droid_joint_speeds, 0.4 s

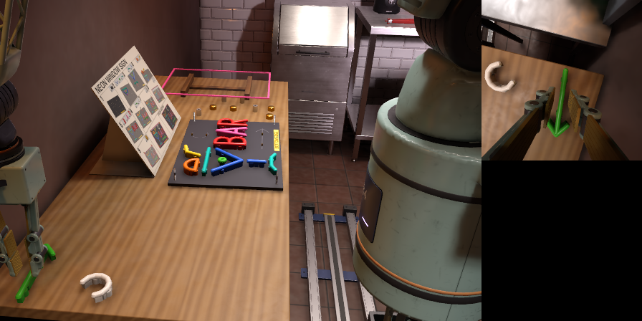R joints -6 60 101 0 19 -89, 806 86 60, 0 0 -100, 100 9 0, 30. Torso joints 319. Base. Camera 336 771 694, 6 -87 -48, -100 -8 2

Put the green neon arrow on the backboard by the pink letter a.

[0.00, 0.10, -0.04, -0.03, -0.06, 0.04, 0.83, 0.000, 0.000, 0.000, 0.000]
